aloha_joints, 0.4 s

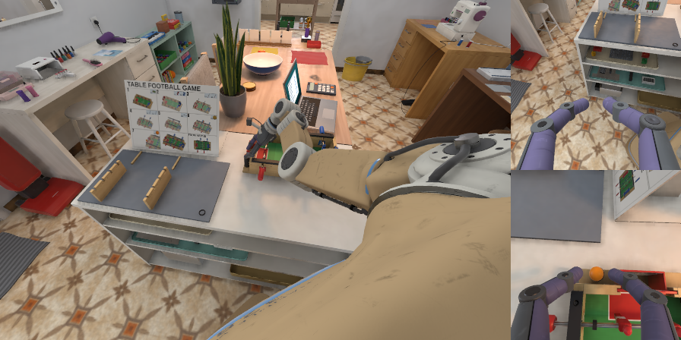R joints 48 7 55 52 -16 -87 18, 555 -414 99, 42 37 -83, 66 -75 0, 32, tips 0 -25 146, 0 24 147. L joints -9 58 22 115 -65 -6 153, 407 382 215, 63 -44 -64, -57 -82 0, 17, tips 0 17 146, 0 -17 146. Torso joints 536. Base. Head -40 48. Camera 79 -50 653, 51 -43 -74, -64 -77 0
[-0.159, 1.005, 0.392, 2.009, -1.142, -0.096, 2.665, 0.14, 0.000, 0.017, 0.146, 0.000, -0.017, 0.146, 0.835, 0.116, 0.953, 0.908, -0.282, -1.511, 0.313, 0.25, 0.000, -0.025, 0.146, 0.000, 0.024, 0.147, 0.536, 0.000, 0.000, 0.000, -0.699, 0.837]

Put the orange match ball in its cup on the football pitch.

[-0.159, 1.005, 0.392, 2.009, -1.142, -0.096, 2.665, 0.14, 0.000, 0.017, 0.146, 0.000, -0.017, 0.147, 0.884, 0.074, 1.008, 1.212, -0.310, -1.819, 0.321, 0.48, 0.000, -0.039, 0.146, 0.000, 0.038, 0.147, 0.536, 0.000, 0.000, 0.000, -0.699, 0.837]
